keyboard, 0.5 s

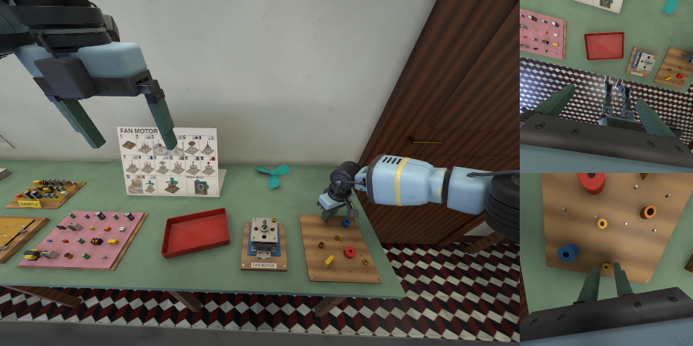R 259 562 378, 0 100 -1, -92 0 -40, 26. L -201 144 238, 0 100 0, 100 0 -3, 110. Base. Head 2 42. Camera 607, 0 67 74, 100 0 0

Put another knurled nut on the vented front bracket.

R> f18
